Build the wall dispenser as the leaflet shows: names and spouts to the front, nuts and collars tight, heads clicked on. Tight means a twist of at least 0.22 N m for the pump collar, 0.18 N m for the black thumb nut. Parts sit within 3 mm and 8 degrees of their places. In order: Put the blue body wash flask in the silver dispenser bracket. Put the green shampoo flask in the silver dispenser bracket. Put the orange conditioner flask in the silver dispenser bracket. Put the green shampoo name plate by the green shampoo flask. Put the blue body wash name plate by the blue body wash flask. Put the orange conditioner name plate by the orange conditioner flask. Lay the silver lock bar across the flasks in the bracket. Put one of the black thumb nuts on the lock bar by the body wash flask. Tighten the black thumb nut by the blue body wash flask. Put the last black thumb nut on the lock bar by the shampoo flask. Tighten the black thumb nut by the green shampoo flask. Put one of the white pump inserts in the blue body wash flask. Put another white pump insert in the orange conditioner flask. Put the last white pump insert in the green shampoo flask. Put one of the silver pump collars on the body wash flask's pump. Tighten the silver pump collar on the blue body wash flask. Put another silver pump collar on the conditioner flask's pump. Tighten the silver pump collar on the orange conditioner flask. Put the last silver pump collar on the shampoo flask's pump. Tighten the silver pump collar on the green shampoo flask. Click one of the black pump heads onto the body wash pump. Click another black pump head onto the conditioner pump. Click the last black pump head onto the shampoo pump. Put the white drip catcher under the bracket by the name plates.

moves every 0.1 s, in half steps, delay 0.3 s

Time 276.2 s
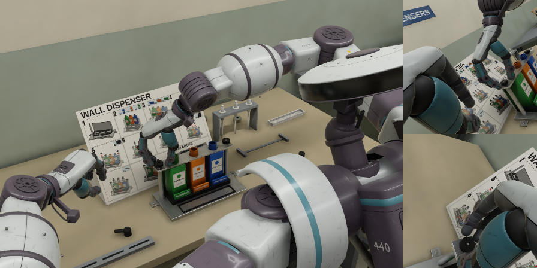C531 R469677512500600500403500523029t522533653i534582655m509583654e596613558 L435664465519581555474558423004t521459653i524424655m508446593e451632311

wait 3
R498500501500502500500t500503500i500496500m500497500
R498500501500504500500t500505500i500494500m500495500
R498498501500506500500t500505500i500494500
R500498500500510500500t500505500i500493500m500495500e497488497
R502500499500514500500t499505500i500499499m500495500e492488495
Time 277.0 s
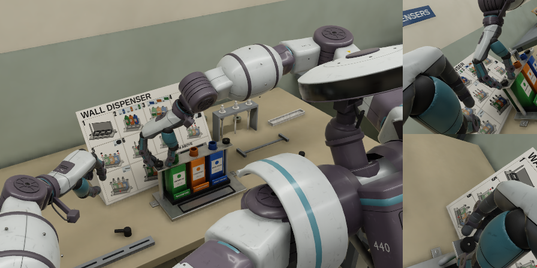C531 R469677511500600500403500524023t522536653i534579655m509580654e595613557 L435664465519581555474558423004t521459653i524424655m508446593e451632311

R502500499500518500500t499500500m500495500
R502502499500528500500t501507498i499493498m500497499
R502500499502538499500t503520493i498485496m500491495e473478487
R501502497502542499500t504532487i497480494m499485492
R501500497502542499500t505534485i496479492m499485492
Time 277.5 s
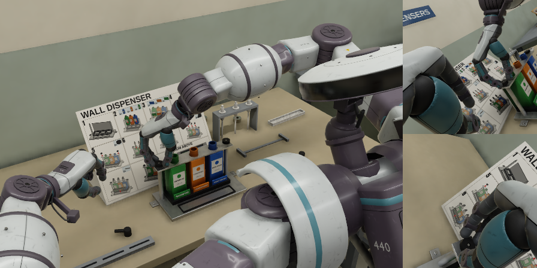C531 R469677511500600500407500536018t521538654i534578655m509576655e593610556 L435664465519581555474558423004t521459653i524424655m508446593e451632311

R501502497500542500500t507530488i496482493m499487493e463482482
R501502497500542500500t509531487i495480492m499484492
R502502499501542497500t511530488
R502506499501544497500t508526489i495483493m500485493
R503510497501544497500i496486495m500485493e455490477
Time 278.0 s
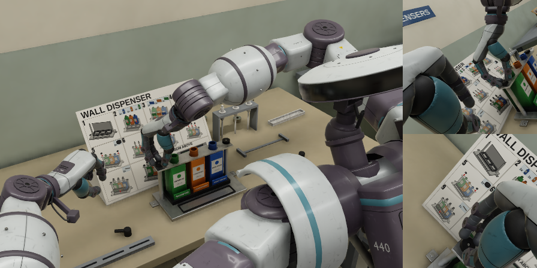C531 R469676511499600499427500569010t516544651i536574655m508576654e584605552 L435664465519581555474558423004t521459653i524424655m508446593e451632311

R503510497501542497500e454490475
R506510498500542496500e454494475
R506512498499544496500e457500478
R507512497499544496500
R507510497499542496500e459522483
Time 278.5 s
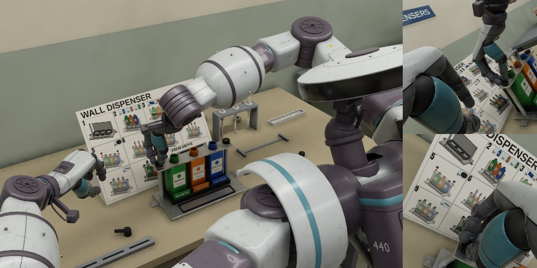C531 R468676511499600500459499591000t514552649i534567653m508576654e573603546 L435664465519581555474558423004t521459653i524424655m508446593e451632311

R507510497499532496500e468526489
R503500501500494500500e507492502
Re514484503
hold
hold
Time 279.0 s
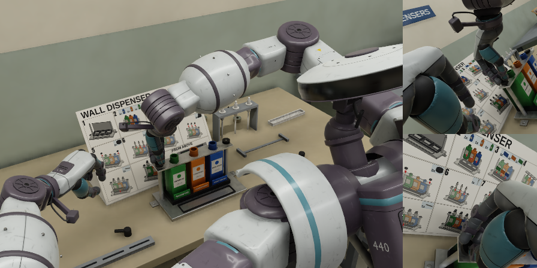C531 R467676511499600501489499599000t510553648i534565652m508576654e567604543 L435664465519581555474558423004t521459653i524424655m508446593e451632311

hold
R500500500500500500500
hold
hold
hold
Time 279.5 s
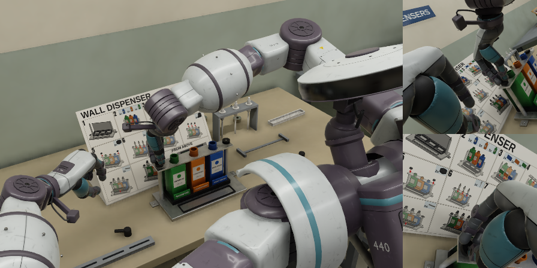C531 R467675511498600501482499598000t511552649i533565653m508575654e568603543 L435664465519581555474558423004t521459653i524424655m508446593e451632311

R502500499499504498500t513521492
R502500499499506498500t512515495i498495497m500488494
R502500499500506500500t510498501i500506500m501497498
R502500499500506500500t507484504i501514502m501505500
Rt507482504i501516502m500507500
R499500498t506481504i500512502m500508501
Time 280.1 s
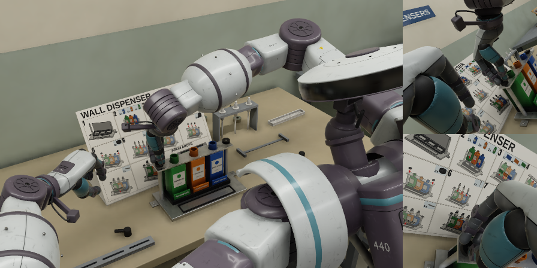C531 R467675511499600501484499599000t511552649i533566652m508576654e567603543 L435664465519581555474558423004t521459653i524424655m508446593e451632311

R500490500500498500500i500505501m500503501
R500474500500492500500t502498500i500501500
R501460502
R501454502t499503500
R500460500e507476495
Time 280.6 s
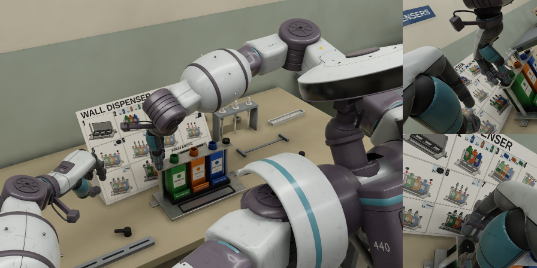C531 R467674511498600501485499599032t522531654i534583655m509583655e568602543 L435664465519581555474558423004t521459653i524424655m508446593e451632311

R498472501e505482496
R498484501e501492497
Re502496499
hold
hold
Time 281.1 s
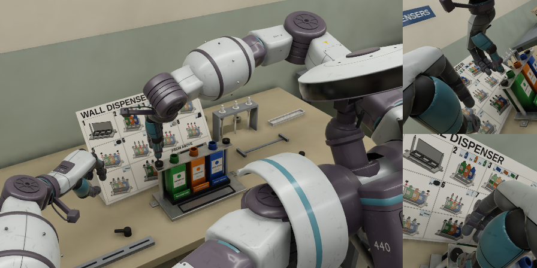C531 R467664511498600501483499598028t522534654i534583654m509582655e570597542 L435664465519581555474558423004t521459653i524424655m508446593e451632311

hold
Rt500495501i499507502m500496497
Rt499481502i496522503m498481483
Rt500466501i493536501m498472459
Rt500462498i490536497m500478448
Rt501470496i493525495
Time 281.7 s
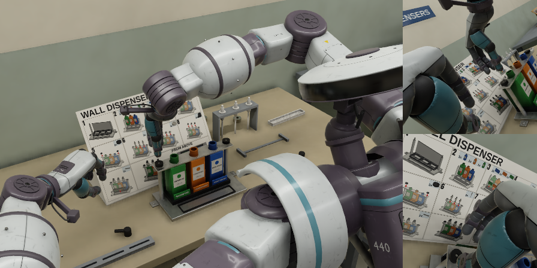C531 R467664511498600501483499598040t521522655i532598657m507569643e570597542 L435664465519581555474558423004t521459653i524424655m508446593e451632311

Ri494511497
Rt500493498m501500494
Rm500501495
Rt500505501i500496501
R509498512t500509502i500490502m500501498
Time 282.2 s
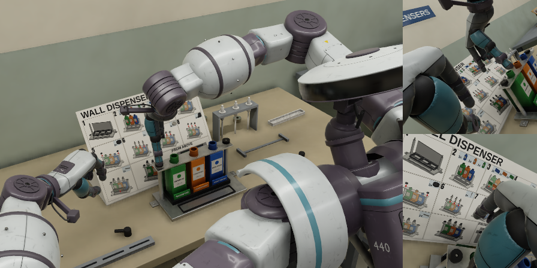C531 R467664511498600501483499598084t522487652i522628653m508553597e570597542 L435664465519581555474558423004t521459653i524424655m508446593e451632311

R518496530500498500500t500511501i500487502
R531490553t500511501i500487501
R545486573t499511500i500489500e567492530
R555484588499498498500t499511500i500490500e584496536
R561482599t500510500i500490500e593500537
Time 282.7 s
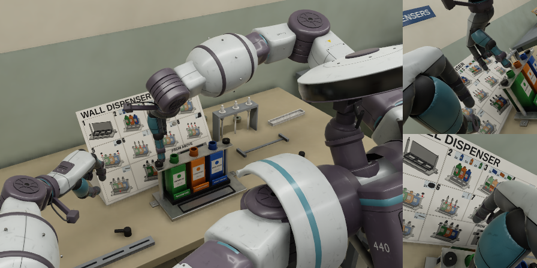C531 R471663517498600501482499598066t522498654i521615655m508554593e575597545 L435664465519581555474558423004t521459653i524424655m508446593e451632311

R563486604t500510500i500489500e599502535
R564486606500498500500t500510500i500489500e599506531
R566492606t500509500i500489500e598512527
R566496606499498498500t500509500i501489500e594514522
R564500606t500509500i501489500e590514517
